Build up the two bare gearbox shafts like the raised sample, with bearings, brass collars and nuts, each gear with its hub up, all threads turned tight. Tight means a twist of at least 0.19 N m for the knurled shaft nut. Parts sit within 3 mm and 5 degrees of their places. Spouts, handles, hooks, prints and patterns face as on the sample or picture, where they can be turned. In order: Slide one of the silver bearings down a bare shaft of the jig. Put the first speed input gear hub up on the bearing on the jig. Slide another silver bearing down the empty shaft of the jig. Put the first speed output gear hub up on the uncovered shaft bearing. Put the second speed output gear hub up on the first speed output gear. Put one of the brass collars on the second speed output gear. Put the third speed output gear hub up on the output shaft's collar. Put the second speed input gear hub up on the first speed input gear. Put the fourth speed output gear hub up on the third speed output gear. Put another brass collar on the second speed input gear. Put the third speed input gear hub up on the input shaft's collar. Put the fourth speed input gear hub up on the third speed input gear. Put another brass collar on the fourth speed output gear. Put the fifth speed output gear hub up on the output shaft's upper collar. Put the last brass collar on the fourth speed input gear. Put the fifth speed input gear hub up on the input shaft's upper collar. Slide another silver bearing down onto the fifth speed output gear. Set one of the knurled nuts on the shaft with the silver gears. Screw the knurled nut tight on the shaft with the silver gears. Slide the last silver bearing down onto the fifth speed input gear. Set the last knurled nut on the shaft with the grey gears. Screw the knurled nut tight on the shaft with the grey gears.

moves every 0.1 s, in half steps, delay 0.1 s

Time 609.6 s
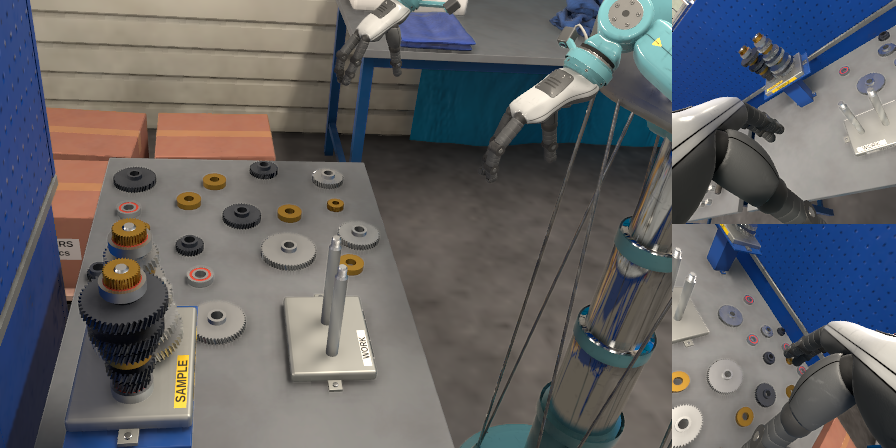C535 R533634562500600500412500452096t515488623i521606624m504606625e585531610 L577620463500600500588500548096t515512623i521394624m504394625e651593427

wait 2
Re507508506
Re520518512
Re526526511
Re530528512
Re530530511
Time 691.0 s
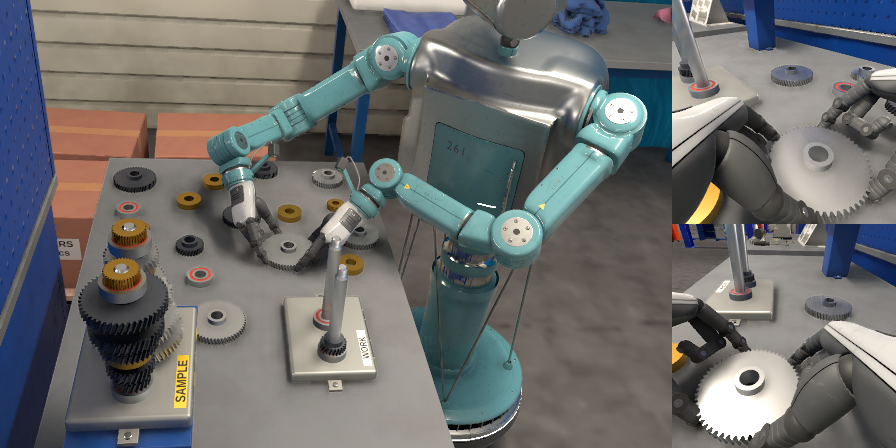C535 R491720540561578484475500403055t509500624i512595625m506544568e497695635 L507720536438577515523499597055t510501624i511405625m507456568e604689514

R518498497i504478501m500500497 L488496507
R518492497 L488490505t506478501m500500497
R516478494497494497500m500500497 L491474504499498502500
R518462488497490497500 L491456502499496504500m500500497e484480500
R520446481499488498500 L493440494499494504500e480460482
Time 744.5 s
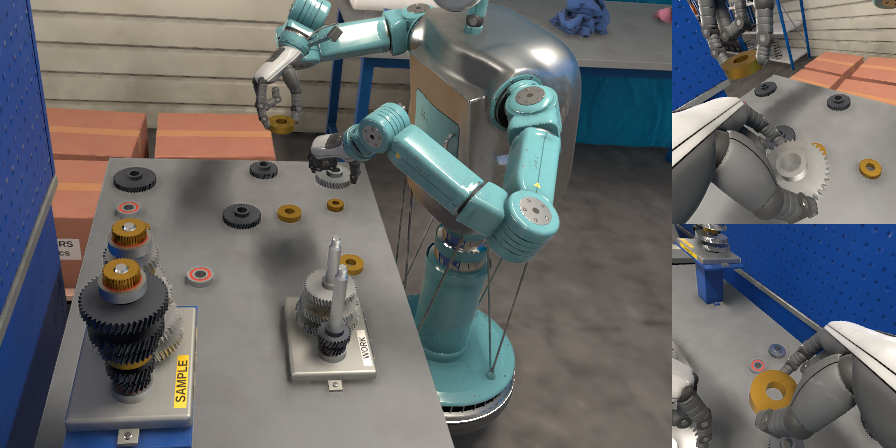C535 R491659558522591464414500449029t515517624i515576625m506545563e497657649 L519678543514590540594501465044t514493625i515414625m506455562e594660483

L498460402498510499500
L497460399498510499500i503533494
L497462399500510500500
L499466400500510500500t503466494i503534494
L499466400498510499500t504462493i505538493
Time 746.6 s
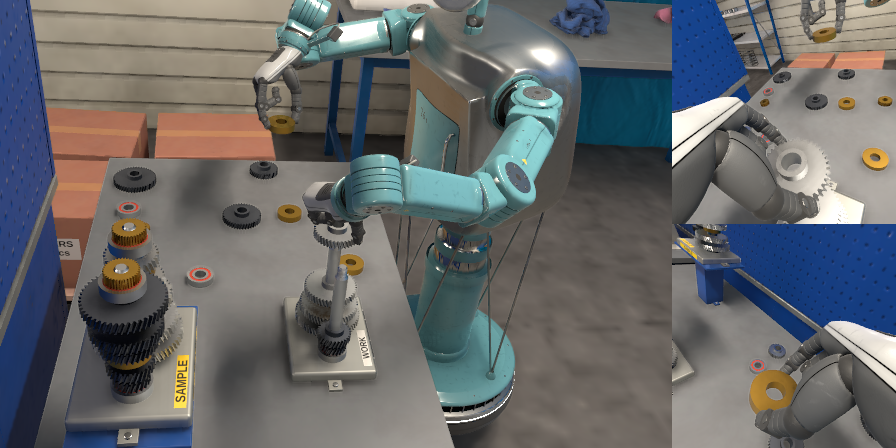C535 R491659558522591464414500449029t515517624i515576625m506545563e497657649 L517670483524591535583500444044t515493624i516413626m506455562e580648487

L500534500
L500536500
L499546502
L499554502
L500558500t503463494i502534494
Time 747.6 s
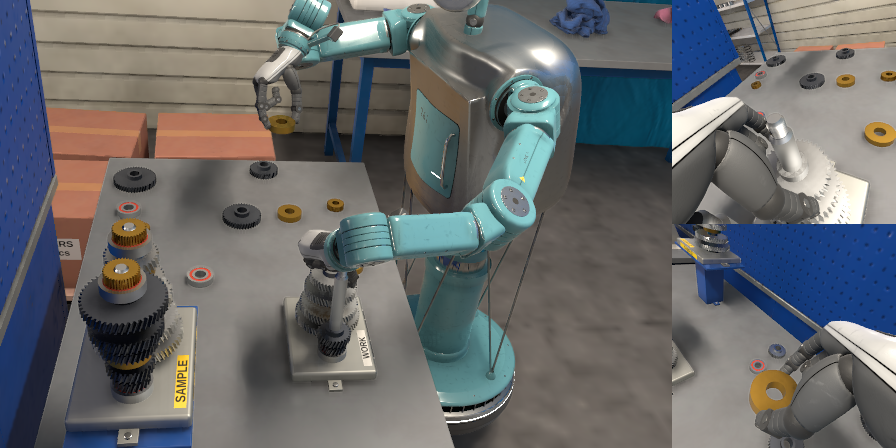C535 R492659558522591464414500449029t515517624i515576625m506545563e497657649 L517691483523591535583500444045t516495624i515415625m506455562e583659486

L500502500t499500500i501498500
Lt500501500i500498500
L500492500t500501500i500498500
L500480500t500504500i500494500m500501502
L500460500t500506500i500493500m500501506
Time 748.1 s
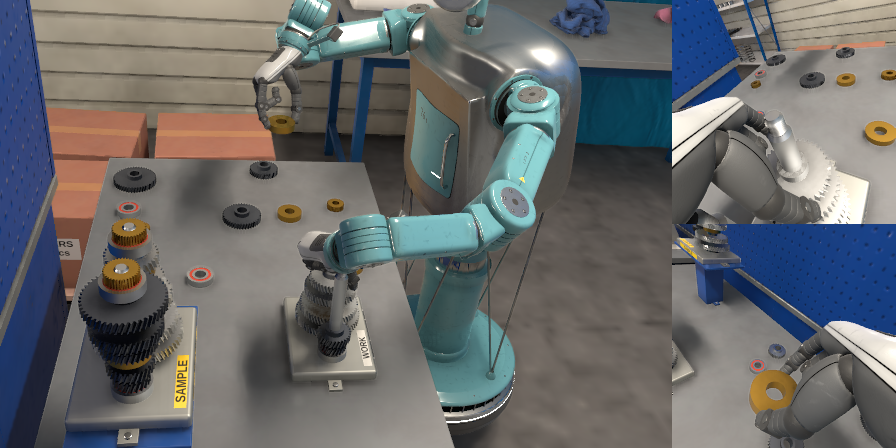C535 R491659558522591464414500449029t515517624i515576625m506545563e497657649 L517690483524591535583500444050t515498624i515411626m506455562e583658486

L500438500500498500500t500504500i500495500
L500414500500494500500t500501500m500500506e499458496
L503406505500490500500t500499500m500500506
L509440536500486500500
L514484570501486498500t500499500m500500504
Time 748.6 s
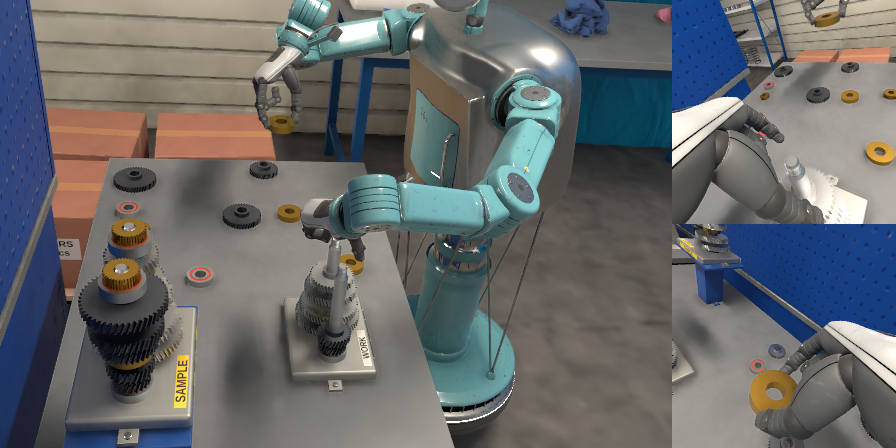C535 R492659558522591464414500449029t515517624i515576625m506545563e497657649 L517671484521591536586500448056t515502624i515405626m506456572e585651485

L514516591501484498500t500493500i500506500
L509530600502482501500t500492500i500507500
L504540605502482501500t500488501i500511501m500500499e561520490
L500544604502482501500t500499500i500501500m500501500
L496548603502482501500t500499500i500499500
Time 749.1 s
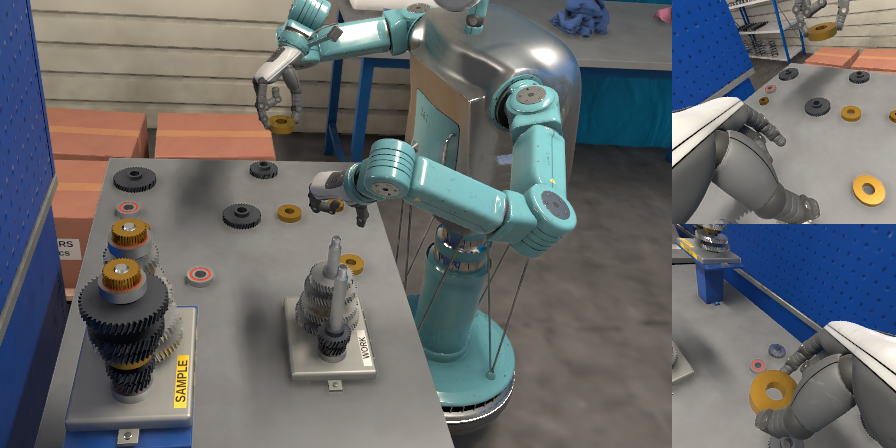C535 R491659558522591464414500449029t515517624i515576625m506545563e497657649 L519678511516591539593499464041t515492625i515415626m506456574e601658481

L490550601502482501500t501486499i501514499m500500499
L485550600502482501500t500499500i500501500m500499500
L481550598502482501500t500494500i500505500m500499500
L477550595502482501500t499506500i499494500m500500501
L476552595500482500500
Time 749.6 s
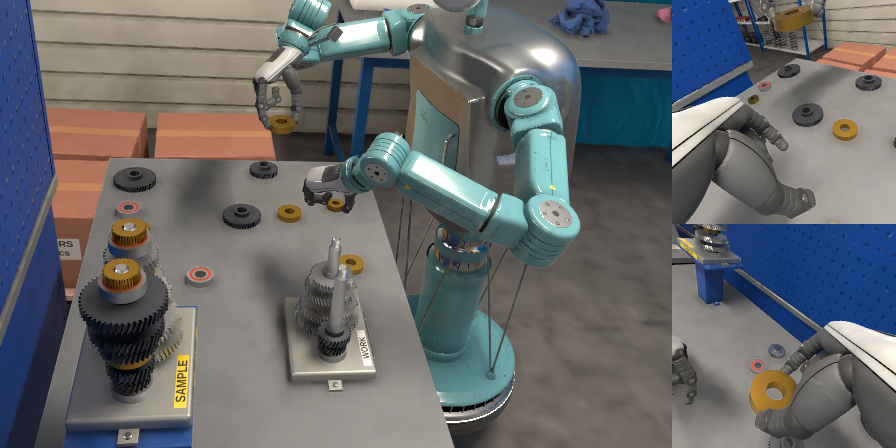C535 R491659558522591464414500449029t515517624i515576625m506545563e497657649 L516690535510591541598499478035t516487625i515419626m506456574e598664483

L470554591500482500500
L466554590499480502500
L463556587501480502500
L458556584502482501500
L459554574500482500500e442544550
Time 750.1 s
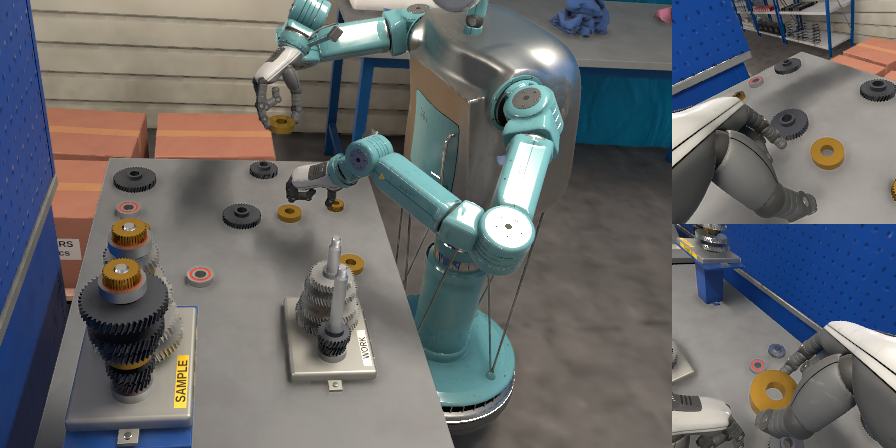C535 R492659558522591464414500449029t515517624i515576625m506545563e497657649 L507704560502590543600500495040t515491625i515415626m506456574e583677493

L464550561498482501500
L474542541499482502500
L485534523500484500500
L492520508500490500500
L497506503
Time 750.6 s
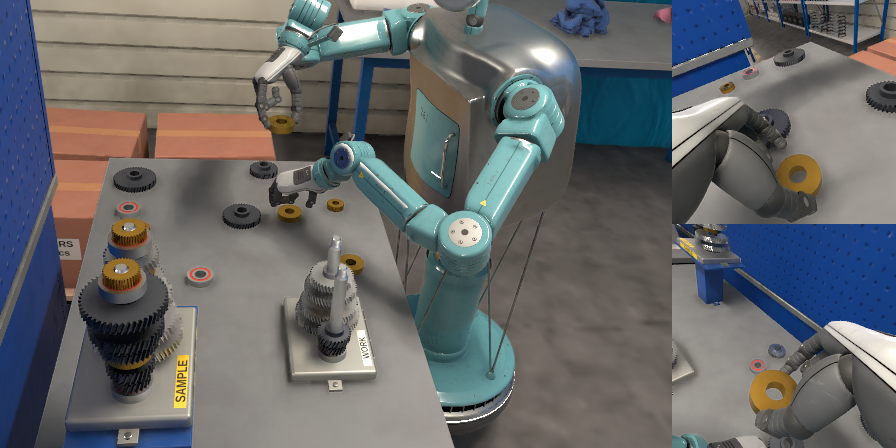C535 R491659558522591464414500449029t515517624i515576625m506545563e497657649 L499716572496591542599499510040t515491625i515415626m506456574e576685502

L500500500
hold
hold
L500510500
Ri503476494 L500524500t500499500i500499500
L502524501t500493500i500504500
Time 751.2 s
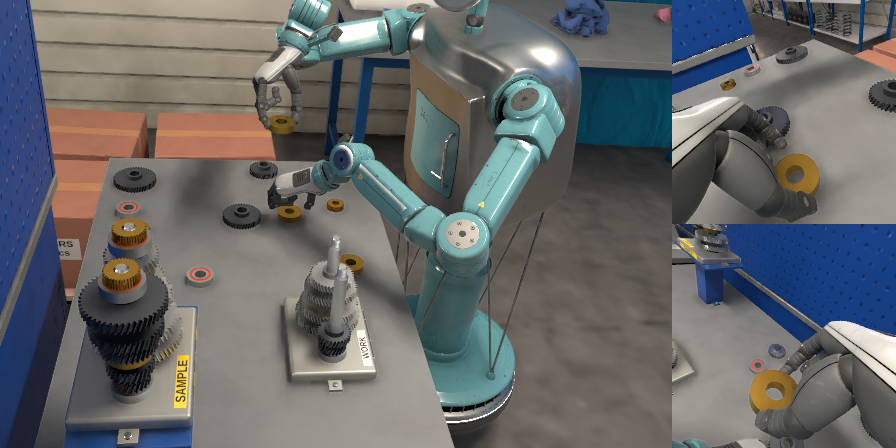C535 R491659558522591464414500449029t515517624i515576625m506545563e497657649 L499718572496591542599500510040t515491625i515415626m506456574e577686502

L502514499t500488500i500510500
L501506498t500490500
Ri503474493 Lt500499499i500501499
Lt501486497i502513497m500500498
Lt502471493i503528493m500500497
Lt504461487i505538488m500500497
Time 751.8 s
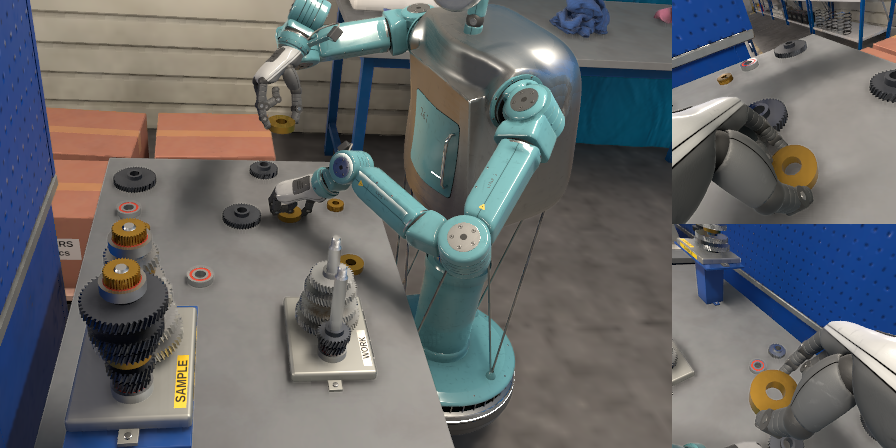C535 R491659558522591464414500449029t515517624i516576625m506545563e497657649 L499720572496591542599500510027t515482624i515423625m506456573e578687502

Rt504526494 Lm500500497
L500494500t504461486i503538486m500500497
L501484498t505461486m500500497
L501468488t508463487i498538486m500500497
L505450476t507466489i506533490m500500497
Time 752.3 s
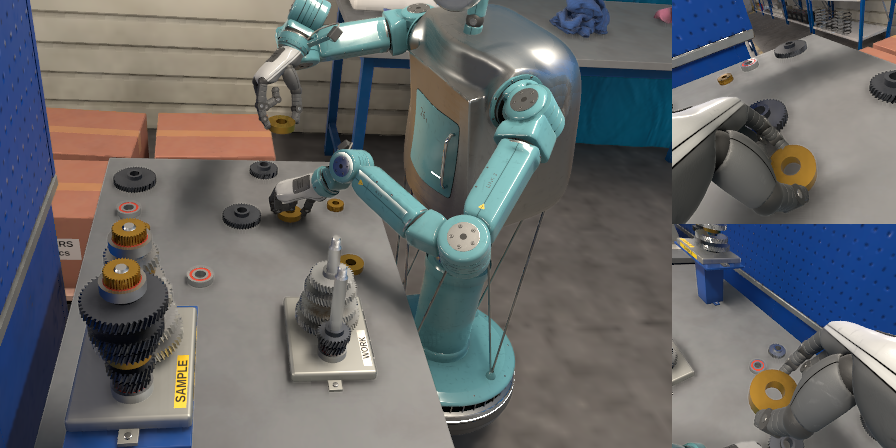C535 R491659558522591464414500449029t516517624i516576625m506545563e497657649 L499718571496590542599500510026t514481624i514424625m506456569e577686501

L507436458t504473493i502526494m500500497
L513428439t506477494i495523494m500500497
L515426425t505479495i499521495m500500497
L516430419t504481496i501519496m500499498e540444453
L517436417t501483497i501518497m500499498e543446458
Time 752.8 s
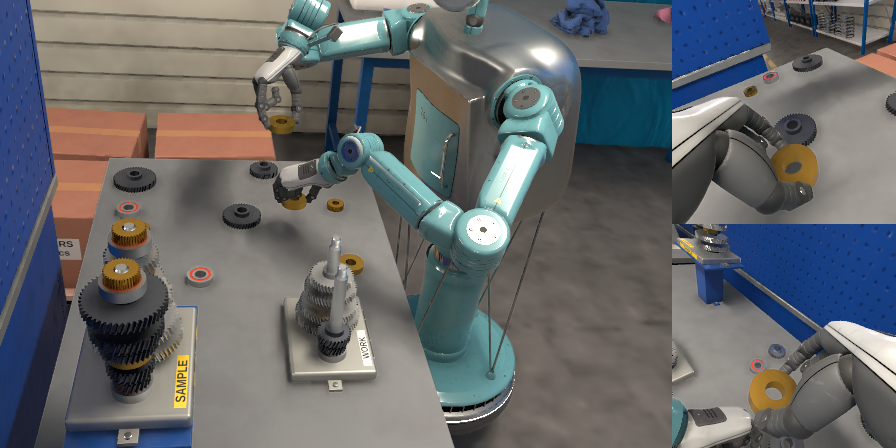C535 R491659558522591464414500449029t516517624i516576625m506545563e497657649 L503700554496591542599500510027t518481624i515423625m506456564e584674491

L517438416t501481496e548452463
L518442414t500479495i502520496e548456470
L517444411t501476494i503523495e546458476
L517446411498500499500t501475494i504525494
L517448409t501474493i504526493
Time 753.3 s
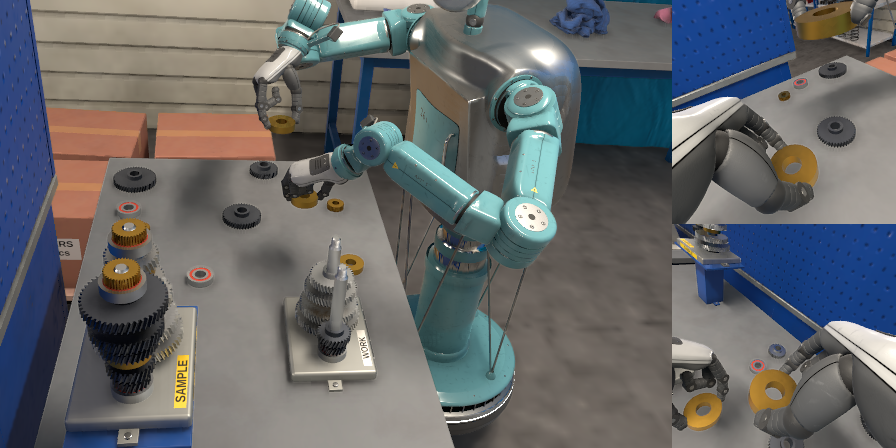C535 R491659558522591464414500449029t516517624i516576625m506545563e497657649 L507684531496591542599500510027t517481624i514423625m506455562e597662483

L519450410
L518450407t501472493i503527493
L518452407
L518454407
L520456406t501474493i503525494
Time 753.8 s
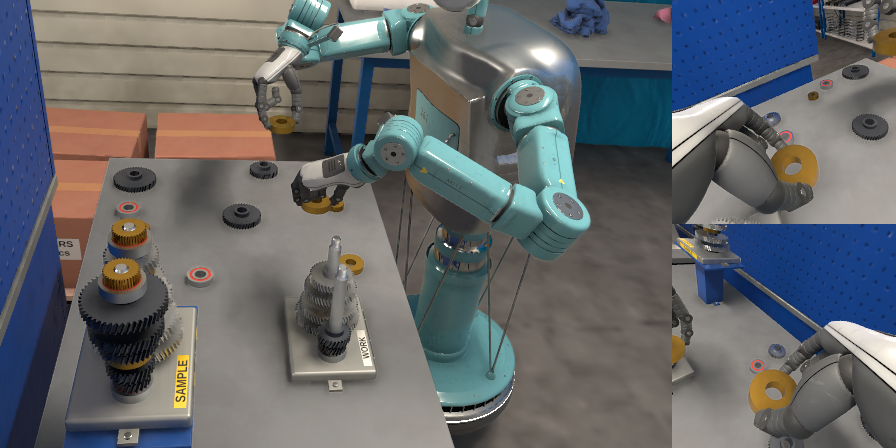C535 R491659558522591464414500449029t516517624i516576625m506545563e497657649 L511673509496591542599500510027t516481624i515423625m506455562e605656480

L520458406t501475494i503523495
L519460403t501476494
L519464403t501477494i503522495
L519470402t501477495
L520478400
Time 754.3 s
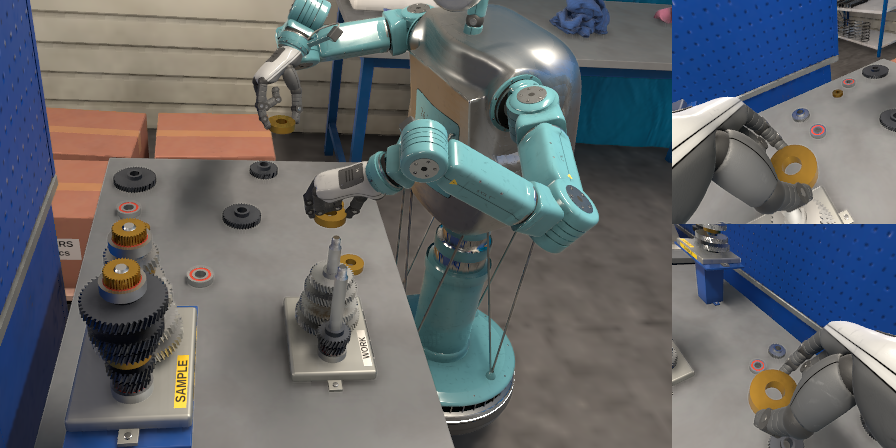C535 R491659558522591464414500449029t516517624i516576625m506545563e497657649 L517662480496591542599500510027t516481624i515423625m506455562e604652480

L518496412
L515514425e487490503
L510526451e496496501
L505528476
L502520492
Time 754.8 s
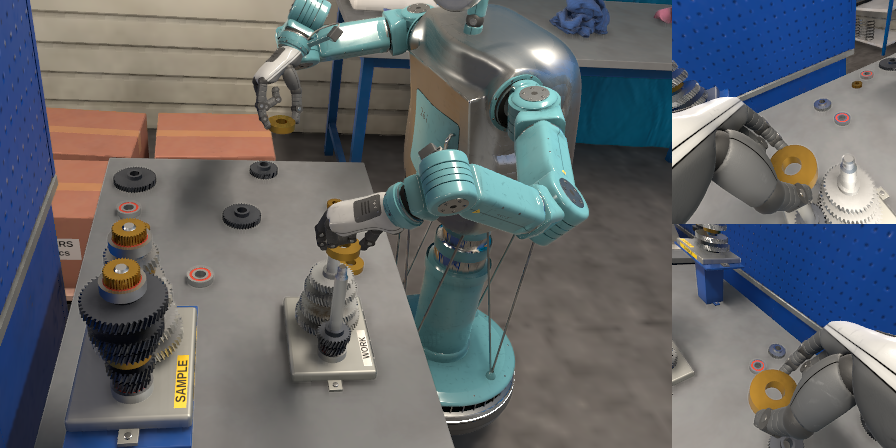C535 R491659558522591464414500449029t516517624i516576625m506545563e497657649 L520664464496591542599500510028t515482624i515423625m506455562e601650480

L501506498
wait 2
Rt502526494
L499500502
L499506502
L501516502
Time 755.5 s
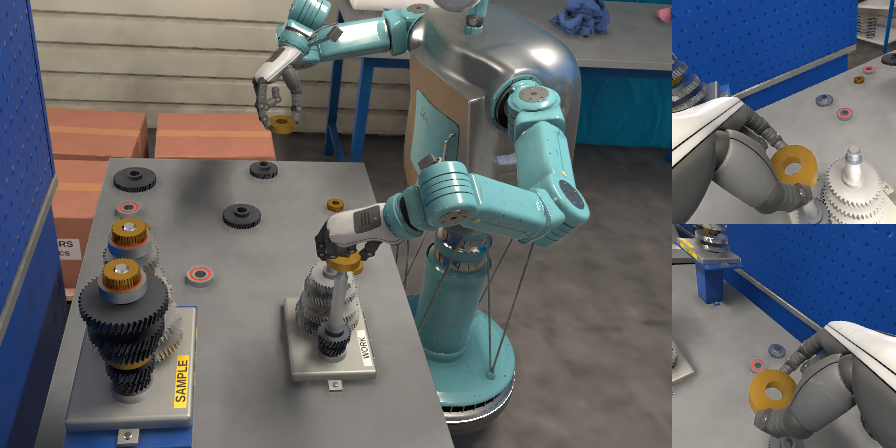C535 R491659558522591464414500449029t516517624i516576625m506545563e497657649 L520666464496591542599500510028t515482624i515423625m506455562e601651480

L502526501
L500532500
L500534500
L500536500
L500542500
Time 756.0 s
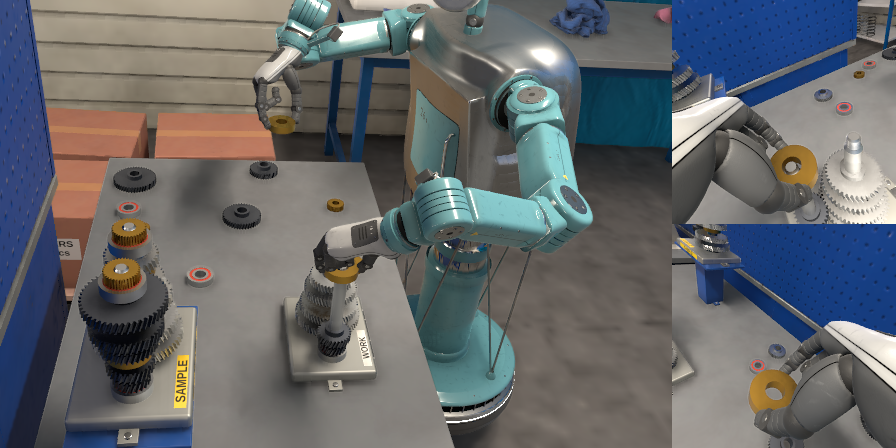C535 R491659558522591464414500449029t516517624i516576625m506545563e497657649 L520674464496591542599500510028t516482625i515424625m506455562e604654480

L500554500t500476494i503522495
L500566500
L499578502
L500576500t502474494i503524495
L500564500
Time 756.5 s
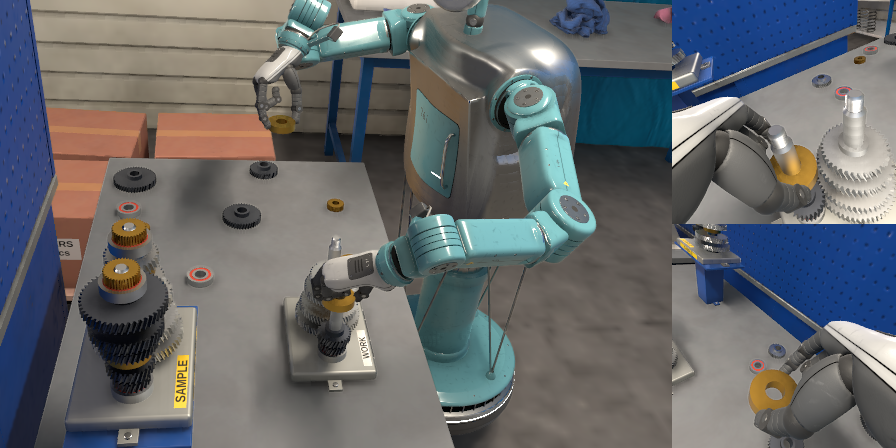C535 R492659558522591464414500449029t516517624i516576625m506545563e497657649 L520691464496591542599500510027t513482624i515423625m506455562e606660481

L500544500
L499528502500498500500t503477494i501522495
L498514501t501489498i500510498
L500506500t500501500i501500500
L500502500i501499500
